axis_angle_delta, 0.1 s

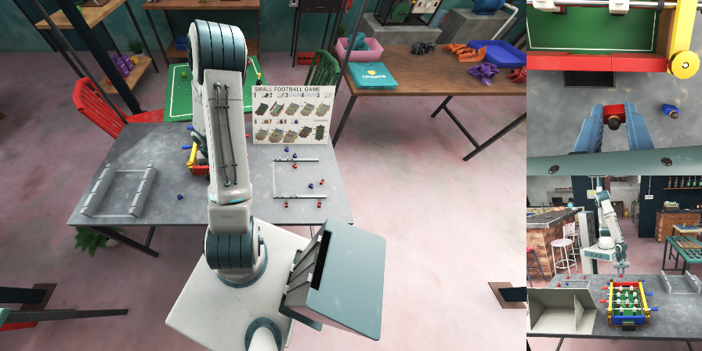R 336 -298 107, 0 -1 -100, -86 -51 1, 22. Base. Head -67 56. Camera -50 84 811, 22 -51 -83, -92 -39 0

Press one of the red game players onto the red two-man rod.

position: 2.5 -6.0 1.7; rotation: 0.00 0.00 -1.00 4.0; gripper: 1.1
base: 0.0 0.0 0.0
head: 0.1 0.0
